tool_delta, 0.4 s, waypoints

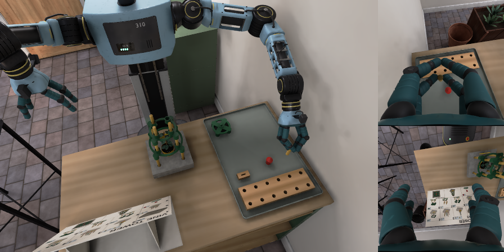R -440 505 453, 0 100 0, 99 0 16, 112, tips 19 -66 131, 19 66 131, -19 66 131, -19 -66 131. L 327 743 429, 8 71 -70, -99 1 -10, 0, tips 19 7 130, 19 -6 130, -19 -13 132, -19 11 132. Base. Camera 951, -5 81 59, 100 6 0

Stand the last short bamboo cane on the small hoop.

R500500500500500500500t500500500i500500500m500500500r500500500 L500610441458500540500t500498499i500503498m500507497r500493497 B500500500
